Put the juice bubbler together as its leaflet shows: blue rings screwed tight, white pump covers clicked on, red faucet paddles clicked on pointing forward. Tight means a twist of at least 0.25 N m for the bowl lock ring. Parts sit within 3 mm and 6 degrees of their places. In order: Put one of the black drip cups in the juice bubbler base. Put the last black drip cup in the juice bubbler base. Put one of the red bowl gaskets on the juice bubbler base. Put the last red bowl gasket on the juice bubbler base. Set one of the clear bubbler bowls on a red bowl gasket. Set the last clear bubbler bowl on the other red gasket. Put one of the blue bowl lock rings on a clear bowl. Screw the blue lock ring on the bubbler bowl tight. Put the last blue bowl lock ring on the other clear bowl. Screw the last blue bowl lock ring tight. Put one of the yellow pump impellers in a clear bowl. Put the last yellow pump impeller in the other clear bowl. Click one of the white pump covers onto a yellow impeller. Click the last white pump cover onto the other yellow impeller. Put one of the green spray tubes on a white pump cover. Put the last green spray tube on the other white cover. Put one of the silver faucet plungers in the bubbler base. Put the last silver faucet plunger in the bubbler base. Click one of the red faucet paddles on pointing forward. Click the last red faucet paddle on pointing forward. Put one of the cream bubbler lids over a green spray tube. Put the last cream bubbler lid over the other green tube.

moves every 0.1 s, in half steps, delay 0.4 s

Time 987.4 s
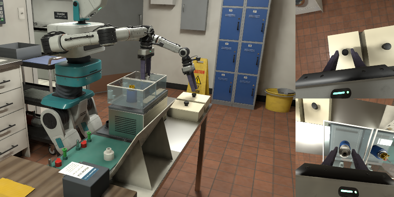C519 R502607656500600500460500408059e455542597 L588646731531594486460500408050e499561765

R469476415
R462494392
R459504385e441506404
R458508383e434508409
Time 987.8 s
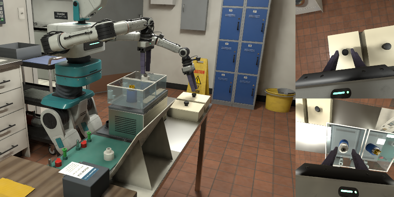C519 R500595652500600500460500408059e452535592 L588646731531594486460500408050e499561765

R456508384e428512416
R456508384e425516424
R458508383e422518431
R458508383e419518439
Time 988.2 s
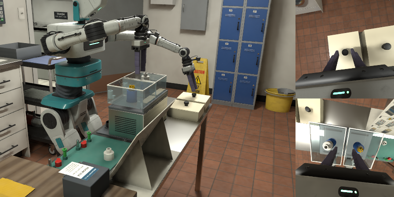C519 R491594625501600500460501408062e439536571 L588646731531594486460500408050e499561765

R458512383e418518448
R458518385
R459524387
R460536389
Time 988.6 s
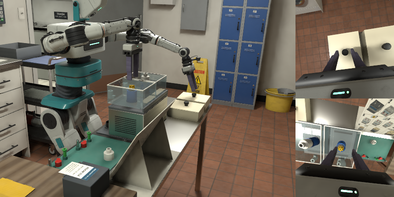C519 R483596603501600501460501408062e421540555 L588646731531594486460500408050e499561765

R462548392
R462560399
R466572408e440526487
R472586421e453522492
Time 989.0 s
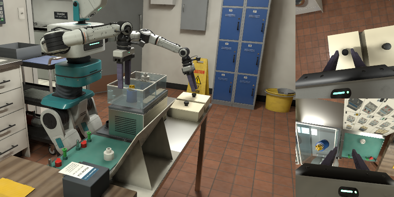C519 R474600578500600501461501408062e404546547 L588646731531594486460500408050e499561765

R477598432
R481608447
R484614459
R491612474
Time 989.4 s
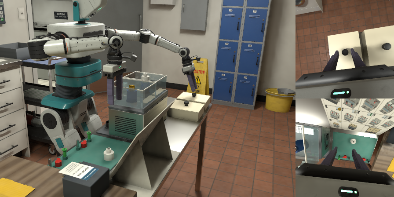C519 R465618554500600501461501408062e391553543 L588646731532594486460500408050e499561765

R495600485
R499574494
R499546498
R500522500
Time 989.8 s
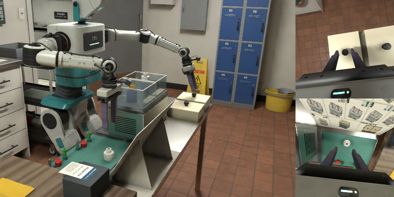C519 R462642545499600501460500408062e389560543 L588646731532594486460500408050e499561765

R500510500
hold
hold
hold
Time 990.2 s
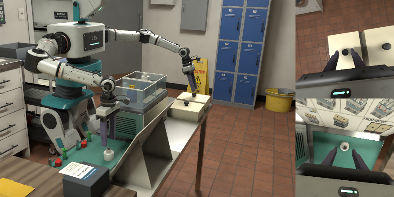C519 R461654544500600500460500408062e390564543 L588646731532594486460500408050e499561765

R500518500e504496500
R502538499
R503552501
R501556502
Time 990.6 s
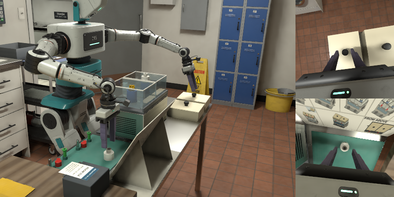C519 R462655544500600500460500408062e390564543 L588646731532594486460500408050e499561765

R500544500499502498500
R500528500
R500516500
R500508500
